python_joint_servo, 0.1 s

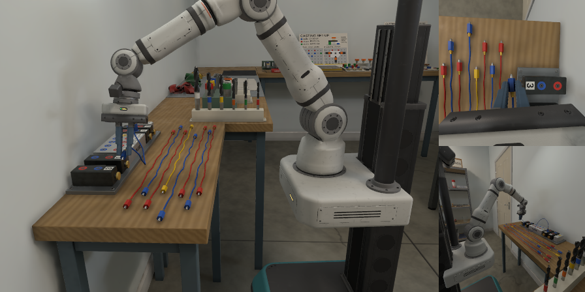R joints -10 28 91 21 55 87, 629 169 107, 7 31 -95, 100 2 8, 13. Torso joints 362. Base. Camera 397 1028 411, -2 -94 -33, -100 3 -2
arm.servo_j([-0.179, 0.490, 1.593, 0.364, 0.963, 1.524])
arm.gripper.move(0.013)
torso.move(0.362)
base.move(0.000, 0.000, 0.000)

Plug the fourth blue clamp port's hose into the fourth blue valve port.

arm.servo_j([-0.199, 0.443, 1.556, 0.064, 1.017, 1.604])
arm.gripper.move(0.000)
